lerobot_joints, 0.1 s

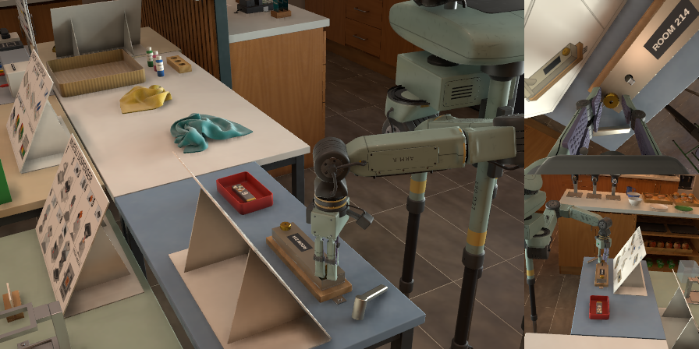R joints -100 110 84 119 70 85 -156, 550 253 867, 0 1 -100, -68 -73 0, 33. Torso joints 588. Base. Camera 951 1172 1621, -24 -85 -47, -95 29 -4
{"j1.pos": -100.4, "j2.pos": 110.1, "j3.pos": 84.5, "j4.pos": 119.4, "j5.pos": 70.1, "j6.pos": 85.2, "j7.pos": -156.1, "grip.pos": 28, "t1.pos": 588.0, "forward.pos": 0.0, "left.pos": 0.0, "turn_left.pos": 0.0}

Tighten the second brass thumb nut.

{"j1.pos": -100.4, "j2.pos": 110.1, "j3.pos": 84.5, "j4.pos": 119.3, "j5.pos": 70.0, "j6.pos": 85.0, "j7.pos": -156.8, "grip.pos": 28, "t1.pos": 588.0, "forward.pos": 0.0, "left.pos": 0.0, "turn_left.pos": 0.0}
